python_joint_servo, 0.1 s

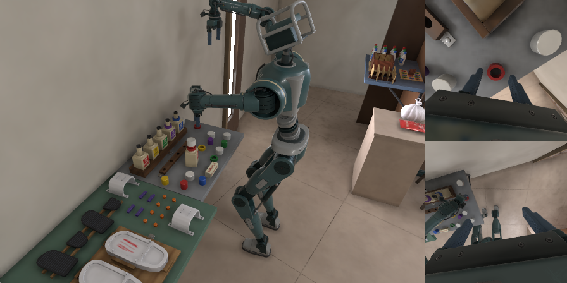R joints 141 27 -128 64 -47 102 -153, 505 -237 463, 0 0 -100, 0 -100 0, 110. L joints 82 11 -103 74 -94 73 -77, 497 20 40, 0 0 -100, 62 -78 0, 57. Torso joints 408. Base. Camera -225 1368 985, 34 -74 -58, -91 -42 1
right.servo_j([2.461, 0.466, -2.232, 1.118, -0.813, 1.776, -2.678])
right.gripper.move(0.110)
left.servo_j([1.428, 0.199, -1.805, 1.295, -1.637, 1.276, -1.346])
left.gripper.move(0.057)
torso.move(0.408)
base.move(0.000, 0.000, 0.000)

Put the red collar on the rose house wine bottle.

left.servo_j([1.402, 0.185, -1.820, 1.269, -1.657, 1.255, -1.349])
